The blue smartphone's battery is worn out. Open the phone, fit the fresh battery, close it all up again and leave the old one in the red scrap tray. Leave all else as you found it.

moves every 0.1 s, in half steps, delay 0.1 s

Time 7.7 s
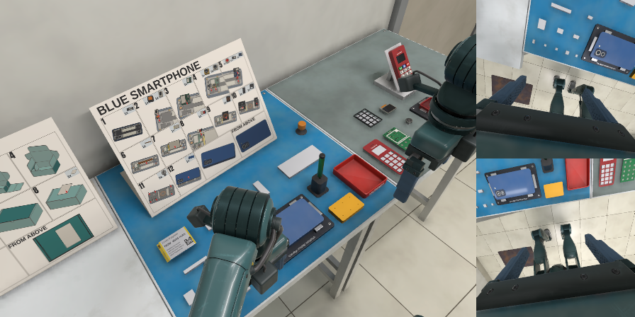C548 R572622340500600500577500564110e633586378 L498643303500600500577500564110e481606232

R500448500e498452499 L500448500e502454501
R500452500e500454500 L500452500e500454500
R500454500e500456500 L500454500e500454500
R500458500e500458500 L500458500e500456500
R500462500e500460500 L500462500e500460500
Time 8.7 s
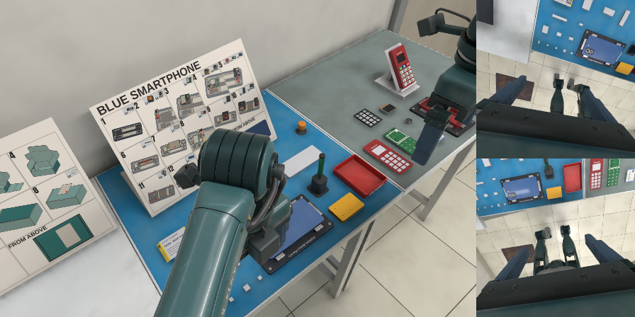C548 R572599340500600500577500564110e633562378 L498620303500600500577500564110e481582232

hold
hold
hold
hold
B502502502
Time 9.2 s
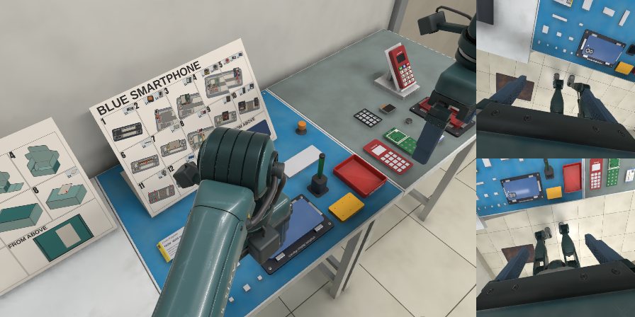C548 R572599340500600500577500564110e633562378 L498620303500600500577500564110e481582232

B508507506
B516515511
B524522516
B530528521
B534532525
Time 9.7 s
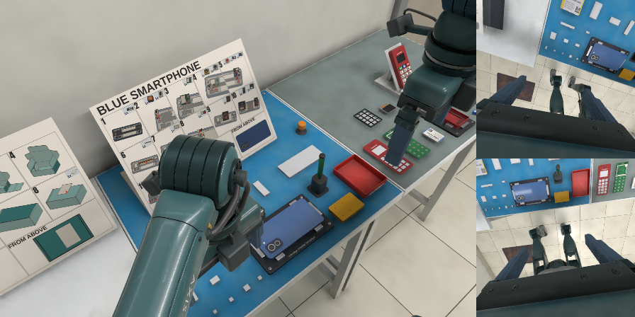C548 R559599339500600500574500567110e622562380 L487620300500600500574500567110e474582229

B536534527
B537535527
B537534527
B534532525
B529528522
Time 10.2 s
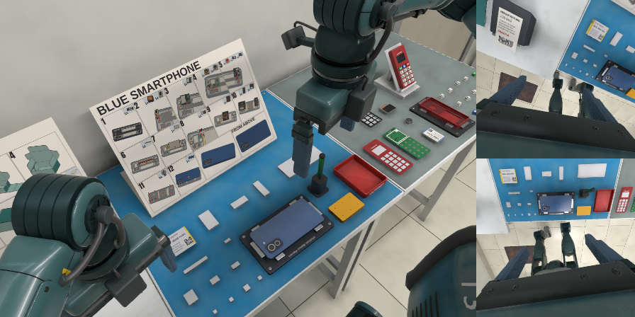C548 R522599336500600500567500574110e578562383 L454620290500600500567500574110e448582216

B524522517
B517515512
B508508506
hold
hold
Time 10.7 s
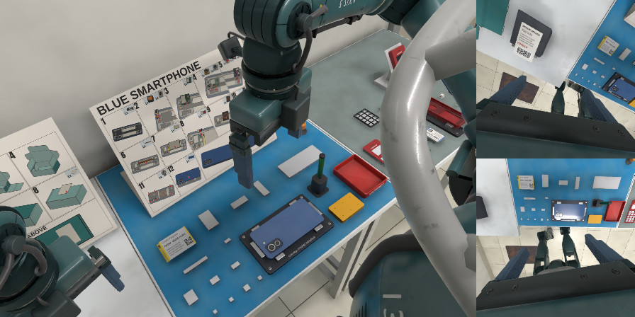C548 R508599334500600500564500577110e562562383 L443620285500600500564500577110e439582211

hold
hold
hold
hold
R502502504500500500460
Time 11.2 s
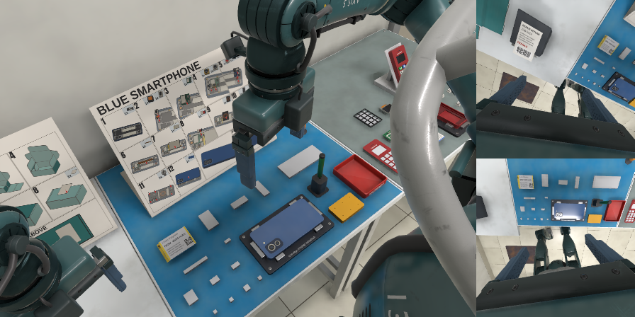C548 R509599334500600500564500577110e563562383 L444620285500600500564500577110e440582211

R505508519500502500460
R511518540500504500460
R520530566500504500460
R526540587500506500460
R530546595500508500460
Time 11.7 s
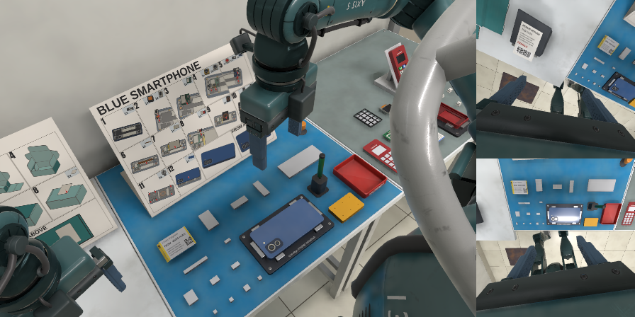C548 R512604344500600500566500575075e569566387 L443620285500600500564500577110e439582211

R530546595500508500461
R530544598500506500500e575532513
R530542601501508498500e572524508
R532544602503508500500
R532546599502508501500
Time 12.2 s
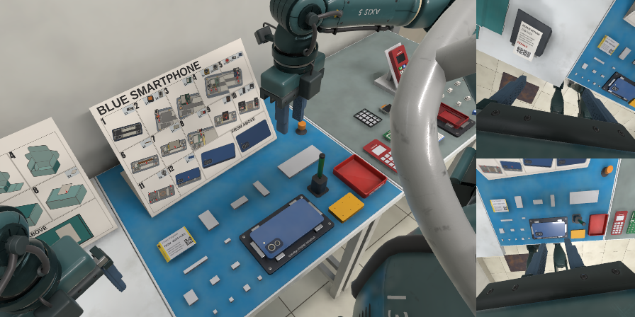C548 R520616370500600500571500570032e589576391 L443620285500600500564500577110e440582211

R532544599500508500500
R530542601500508500500
R529542600500508500500
R532542599503508500500
R532544599503506500500
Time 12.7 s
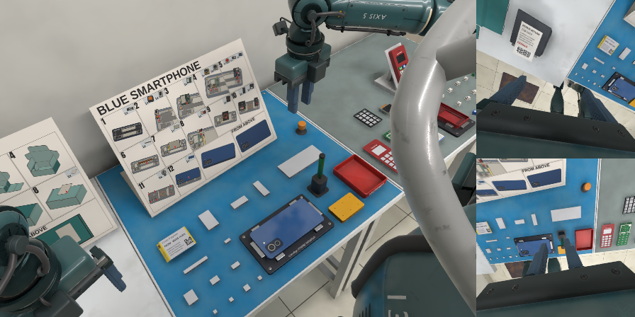C548 R528627397500600499576501565032e602583391 L443620285500600500564500577110e440582211

R532548599502506501500
R531552597500508500500
R529554593500508500500
R524566583502506501500e493512505
R519582571503506500500e487514503
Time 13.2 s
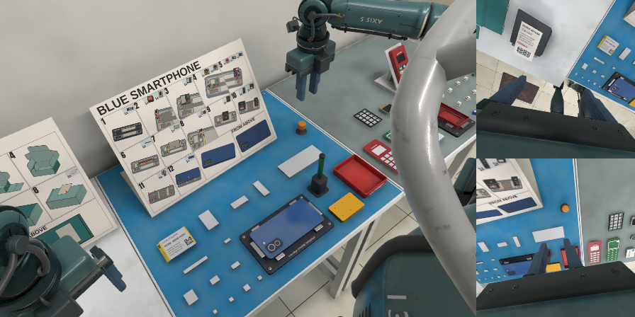C548 R537643424500600499580501560032e605588391 L443620285500600500564500577110e440582211

R510594553
R500600537
R494600526
R493594520
R494568513
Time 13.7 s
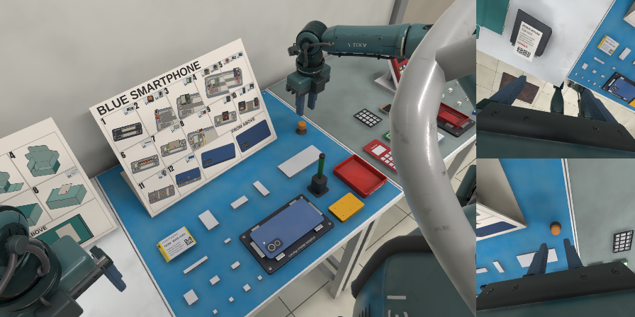C548 R539668434500600500581500558032e598596392 L443620285500600500564500577110e440582211

R495538506
R496514502
hold
hold
hold
hold
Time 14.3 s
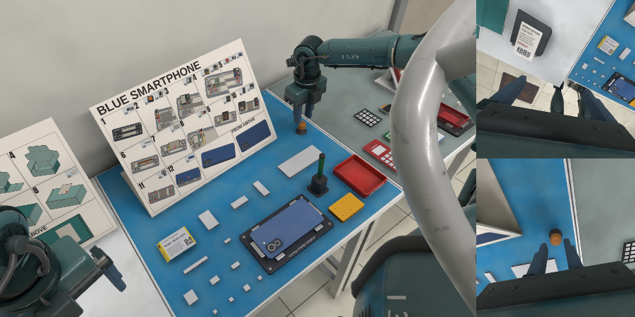C548 R538673435500600500581500558032e596598392 L443620285500600500564500577110e439582211

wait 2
L502500501
L506502505503500497500
L517504511504500493500
L530504517506498487500
L543504526510496479500e499502502
L555504533515496473500e499504504
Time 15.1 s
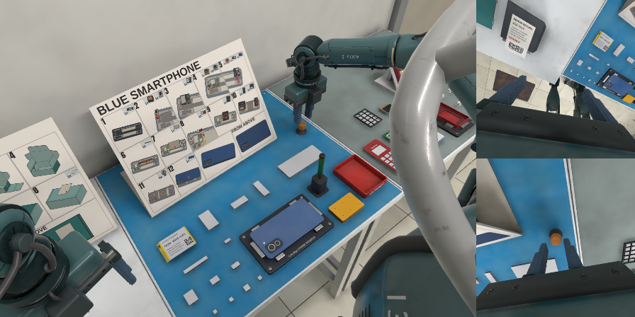C548 R538673435500600500581500558032e596598392 L448621287507600503563493577110e439582212

L569502539514494468500e498504509
L582496545515490460500e497510513
L592488549516488453500e497512516
L601476551514484446500e497512513
L607464550512480439500e497516513
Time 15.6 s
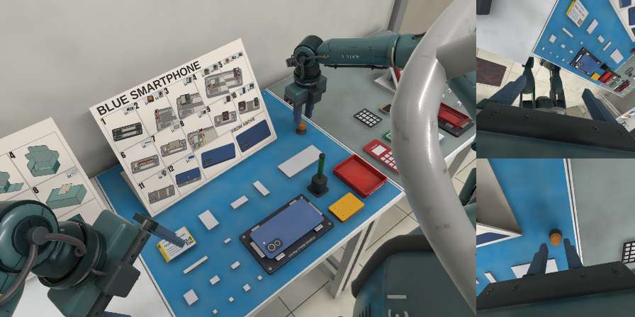C548 R538673435500600500581500558032e596598392 L471619300544588520545460580110e439585216

Re500496500 L608450554510476432500e498518514
L606434555505472426500e497518516
L597420555497470419500e496520517
L583408557492466413500e499522517
L565402560483464408500e499526517
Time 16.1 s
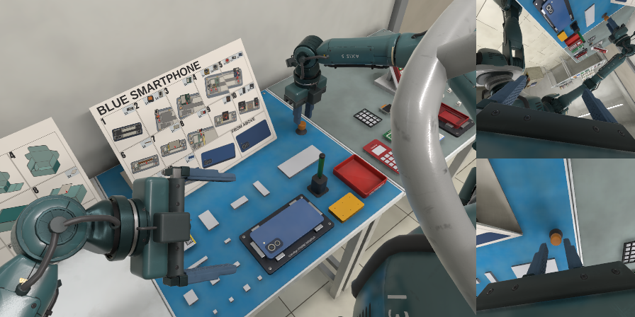C548 R538674435500600500581500558032e596597392 L495604313579549536496445584110e438588220

L544398563475462406500e499524517
L520404566466464404500e501526524
L498416571457464399500e500530518
L477436574449464399500e501530517
L463462576441466399500e503534518
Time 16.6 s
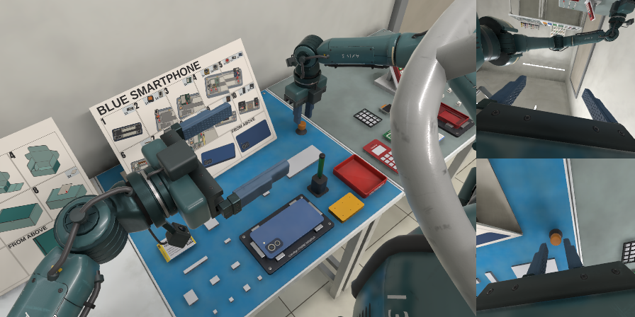C548 R538673435500600500581500558032e596598392 L501579332577487562439512578110e438595226

L454488576436468402500e505532522
L451520574429472404500e505536519
L451548568425474406500e506534521
L456572559422474409500e507536519
L465592549422474416500
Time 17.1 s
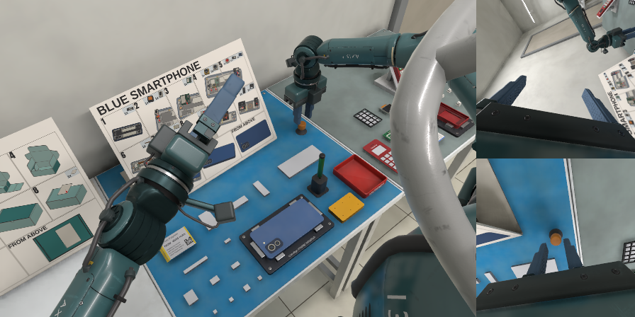C548 R538673435500600500581500558032e596598392 L490583349545483588466588534110e439602231

L475604536422478425500
L485604524426480433500e510534522
L495602509429482441500e513538522
L508598494433486449500e515538520
L517590483436490455500e513532519
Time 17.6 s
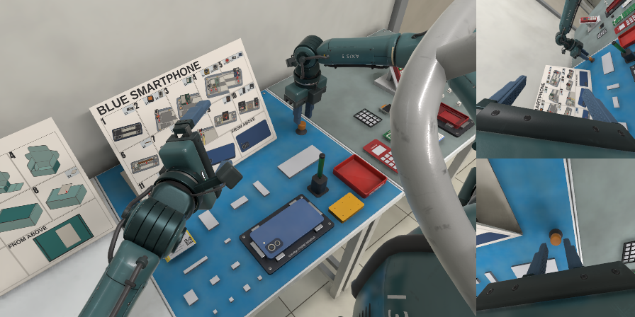C548 R538673435500600500581500558032e596597392 L486609356529524593527591468110e442611237

L526580475441494458500e513528516
L533570467444496464500e513526516
L535560461449500468500e513522513
L536548460453502471500e511520512
L532538462458502475500e509518511
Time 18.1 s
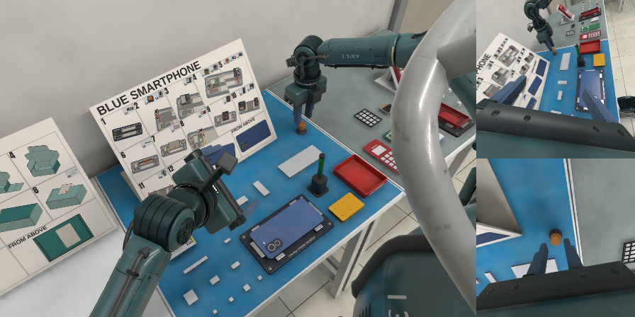C548 R538673435500600500581500558032e596597392 L495629346541558571555546430110e446619241

L531530463464504480500e509516511
L527522468472504484500e508514506
L520516473479504488500e506510505
L514512480484502492500e505508504
L509506489490502494500
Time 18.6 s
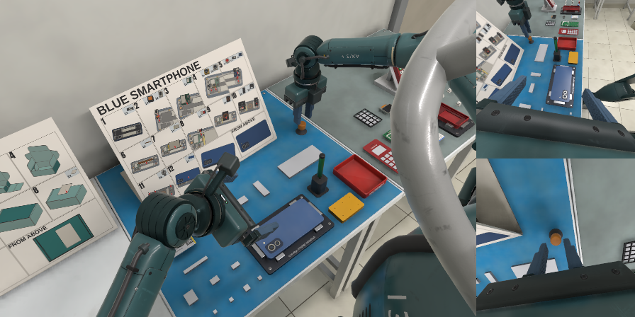C548 R538673435500600500581500558032e596598392 L501635339552567554558520421110e448623243

hold
hold
L502514501
L503532505
L507560511
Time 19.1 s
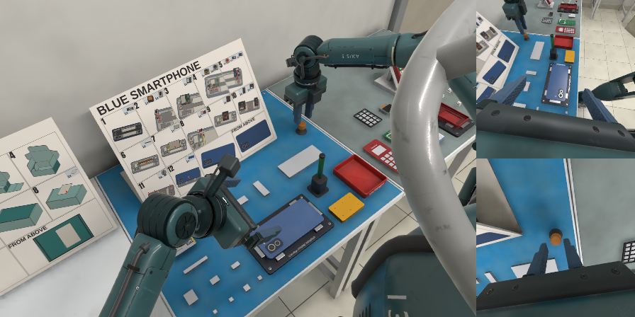C548 R538673435500600500581500558032e596597392 L502637338553567552557517420110e448624243

L510582516
L511594517
L513594516
L510582513
L507564511
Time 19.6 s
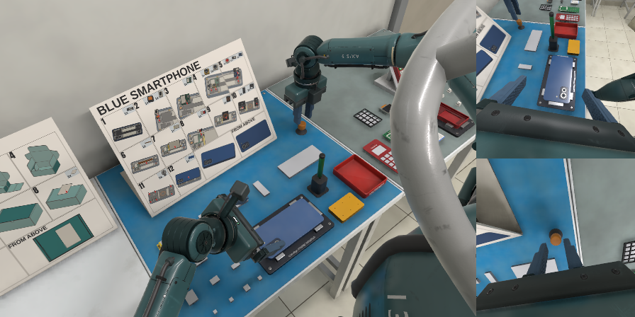C548 R538673435500600500581500558032e596597392 L505659342553567552557517420110e454633243

L504542508
L502522504
L499508502
hold
hold
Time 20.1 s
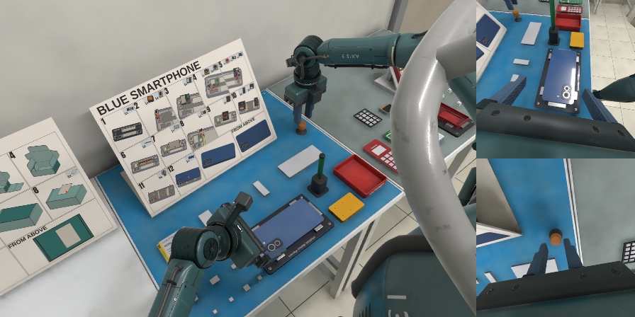C548 R538673435500600500581500558032e596597392 L505667344553567552557517420110e457637243

R499516502
R500532503
R499542502
R499544502
R498536499
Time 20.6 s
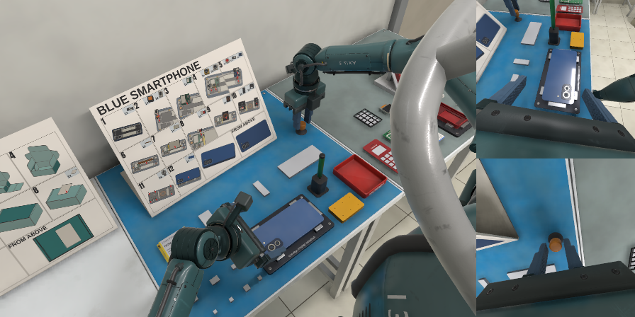C548 R538681436500600500581500558032e593601391 L505667344553567552557517420110e457637243

R500526497
R498512499
R500504500
hold
R500500500500500500468
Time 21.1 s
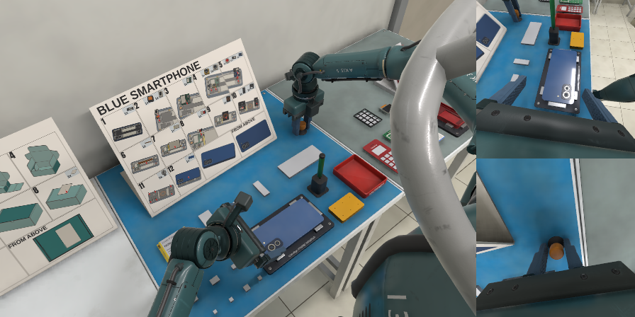C548 R538685435500600500581500558032e592602391 L505667344553567552557517420110e457637243

hold
R500500500
hold
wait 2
R500498500
R500482500
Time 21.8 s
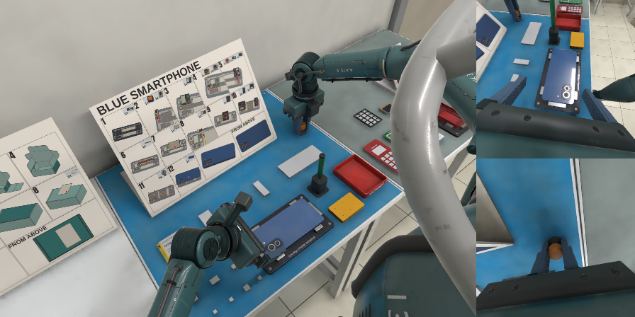C548 R538685435500600500581500558023e592602391 L505667344553567552557517420110e457637243

R500462497
R497438485
R494428466
R490448437
R487476413
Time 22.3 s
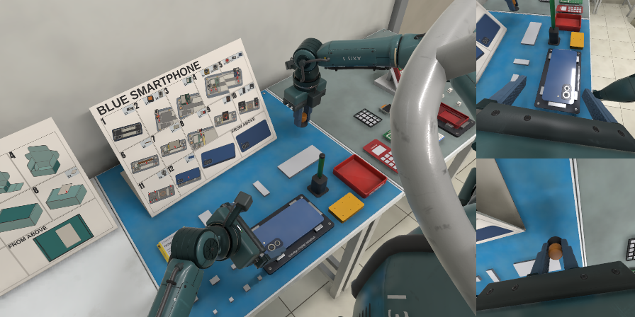C548 R536671428500600501581500558023e599596391 L505667344553567552557517420110e457637243

R483496399
R484502398
R486504395
R485504396
R485502396
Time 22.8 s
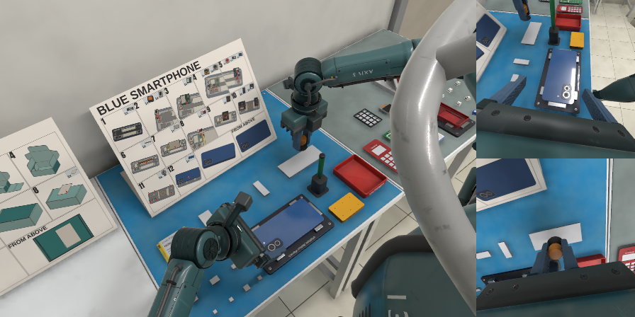C548 R532671401500600501581500558023e604596390 L505667344553567552557517420110e457637243

R484502398
R484502398
R484502395e473506504 L502502501
R484502395e465506505 L506508505
R482500397e459508505 L512516510
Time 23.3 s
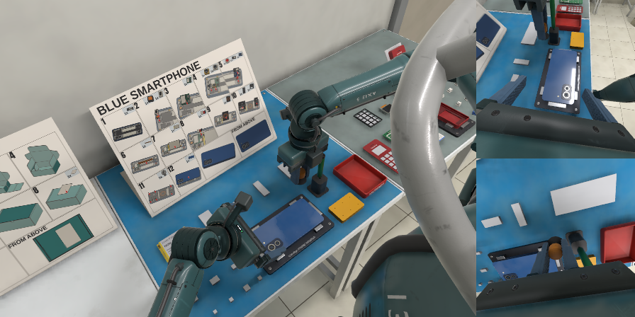C548 R529671377500600501581500558023e601597391 L506667344553567552557517420110e457637243

R483500402e455512504 L518524513
R485502412e452514501 L523526514
R489508441e466514500 L517522511
R493514474e480510499 L509512508
R498510493 L505506504
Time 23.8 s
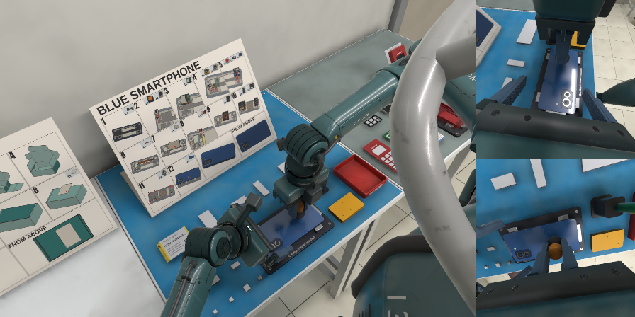C548 R525672356500600501581500558023e589601391 L510673347553567552557517420110e460639246

L502502501
hold
hold
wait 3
R502512501 L514504512
R502522501 L528508523
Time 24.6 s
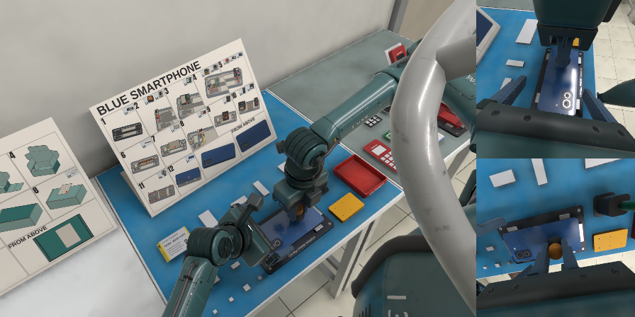C548 R525673356500600500581500558023e589601391 L510673347553567552557517420110e460640246

R502524501 L532516527
R500518500 L521522525
R498516499 L505516522
R498514499 L493506520
R500510500 L486500520
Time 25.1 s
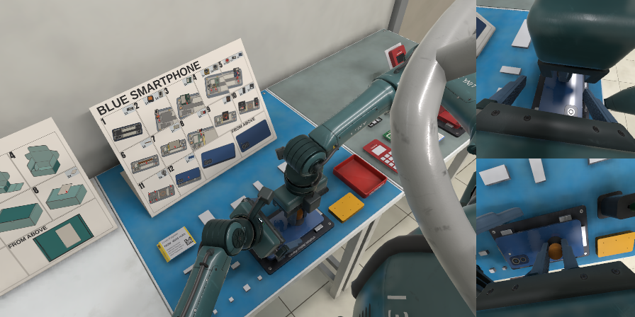C548 R525678356500600501581500558023e588603391 L516677353553567551557516419110e465641253

R500508500 L481498523
R500506500 L481498523
R501502498
R500496500
R498492499
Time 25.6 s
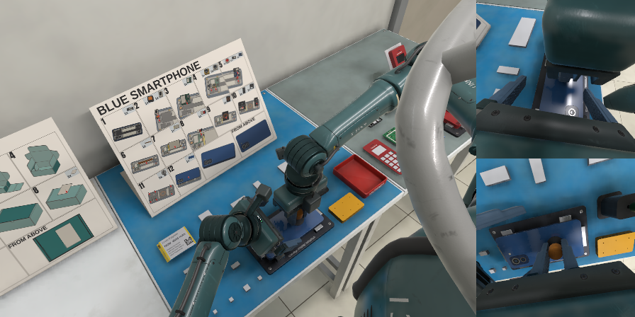C548 R525678356500600501581500558023e588603391 L516678354556568548555513418110e465641255

R498490499
R500492500
hold
hold
hold
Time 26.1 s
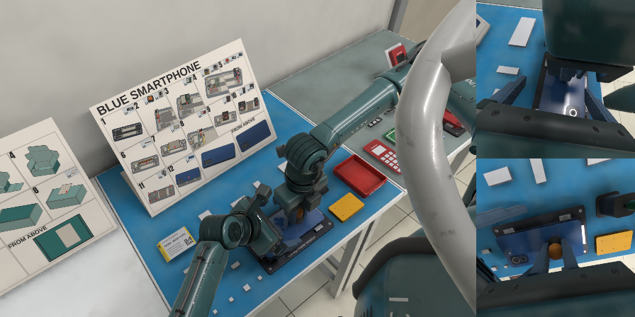C548 R525676356500600501581500558023e588603391 L516678354556568548555513418110e465641255

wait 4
R499502504
hold
hold
hold
L489494509
R499502502 L495494496
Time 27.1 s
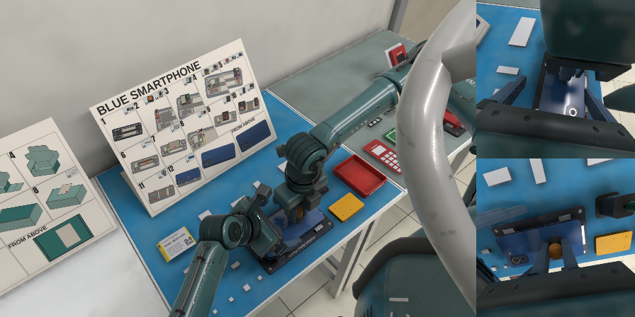C548 R525676356500600500581500558023e588603391 L516677354555568549556514418110e465641255

L490490478
L478486458
L451482443
L425482437499500502490
L411486436494500500500
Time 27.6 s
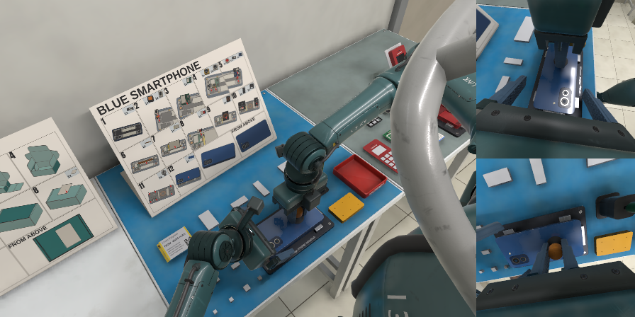C548 R525676356500600500581500558023e588603391 L508674345553567552558517420110e461640245

L411490436487500500500e459464443
L416492438477500499500
R500498503 L427494444472498500500
R500486513 L451496462477498499500
R495476525 L472498477486500498500
